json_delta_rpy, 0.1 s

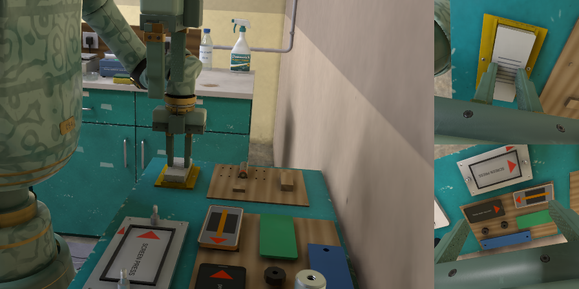R 381 -154 278, 0 0 -100, 0 100 0, 110. L 333 147 36, 0 -2 -100, 100 5 0, 26. Base. Camera 537 -773 406, -12 94 -33, 99 14 5

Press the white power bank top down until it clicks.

{"right": {"position": {"x": 0.3, "y": 0.0, "z": -0.1}}, "left": {"position": {"x": 0.2, "y": -0.4, "z": 14.1}}}
